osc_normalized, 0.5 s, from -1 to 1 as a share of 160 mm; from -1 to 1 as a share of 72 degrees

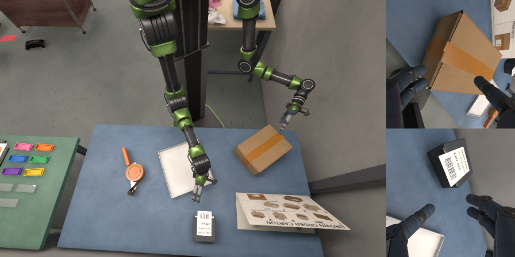R 622 -387 907, 57 -53 -62, 33 -54 77, 50, tips 0 -34 145, 12 33 147, -12 33 147. L 549 248 964, 26 -47 -84, 37 -76 53, 75, tips 0 47 145, 12 -45 147, -12 -45 147. Base. Camera 677 -423 1910, -37 20 -91, 52 85 -3

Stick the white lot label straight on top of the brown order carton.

[0.010, 0.009, -0.003, 0.000, 0.000, 0.000, 0.21, 0.000, 0.000, 0.000, 0.000, 0.000, 0.000, 0.000, 0.000, 0.000, 0.011, 0.009, -0.009, -0.001, 0.002, 0.000, -0.19, 0.000, 0.000, 0.000, 0.000, 0.000, 0.000, 0.000, 0.000, 0.000, 0.002, 0.002, 0.000]
